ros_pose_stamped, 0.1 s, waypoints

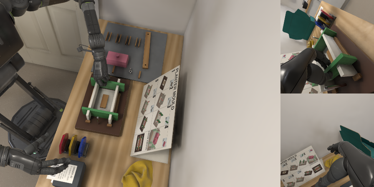R 534 -195 385, 30 82 -48, 94 -33 3, 96, tips 15 -12 123, 21 106 124, 4 106 125, -13 107 122, -28 104 102. L 429 245 106, 33 11 -94, -32 95 0, 8, tips 15 -34 124, 24 -56 125, 6 -57 126, -10 -42 56, -22 -42 51. Base. Camera 807 -282 1151, -15 47 -87, 88 46 10
right_pose: {position: {x: 0.5336, y: -0.1955, z: 0.3846}, orientation: {x: -0.697, y: -0.505, z: -0.423, w: 0.284}}
right_gripper: {position: 0.0960}
right_thumb: {thumb_x: 0.0150, thumb_y: -0.0119, thumb_z: 0.1231}
right_index: {index_x: 0.0211, index_y: 0.1056, index_z: 0.1242}
right_middle: {middle_x: 0.0040, middle_y: 0.1062, middle_z: 0.1253}
right_ring: {ring_x: -0.0125, ring_y: 0.1067, ring_z: 0.1216}
right_little: {little_x: -0.0281, little_y: 0.1044, little_z: 0.1022}
left_pose: {position: {x: 0.4291, y: 0.2452, z: 0.1059}, orientation: {x: -0.161, y: 0.970, z: 0.028, w: 0.177}}
left_gripper: {position: 0.0076}
left_thumb: {thumb_x: 0.0151, thumb_y: -0.0338, thumb_z: 0.1242}
left_index: {index_x: 0.0242, index_y: -0.0563, index_z: 0.1252}
left_middle: {middle_x: 0.0061, middle_y: -0.0566, middle_z: 0.1255}
left_ring: {ring_x: -0.0098, ring_y: -0.0422, ring_z: 0.0560}
left_little: {little_x: -0.0218, little_y: -0.0416, little_z: 0.0507}
base: {forward: 0.0000, left: 0.0000, turn_left: 0.000}

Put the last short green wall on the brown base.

right_pose: {position: {x: 0.5334, y: -0.1948, z: 0.3845}, orientation: {x: -0.696, y: -0.505, z: -0.423, w: 0.284}}
left_pose: {position: {x: 0.4291, y: 0.2452, z: 0.0959}, orientation: {x: -0.158, y: 0.971, z: 0.024, w: 0.177}}
left_gripper: {position: 0.0000}
left_thumb: {thumb_x: 0.0162, thumb_y: -0.0449, thumb_z: 0.1210}
left_index: {index_x: 0.0230, index_y: -0.0509, index_z: 0.1233}
left_middle: {middle_x: 0.0055, middle_y: -0.0509, middle_z: 0.1231}
left_ring: {ring_x: -0.0099, ring_y: -0.0424, ring_z: 0.0560}
left_little: {little_x: -0.0211, little_y: -0.0408, little_z: 0.0512}
base: {forward: -0.0001, left: 0.0002, turn_left: 0.000}
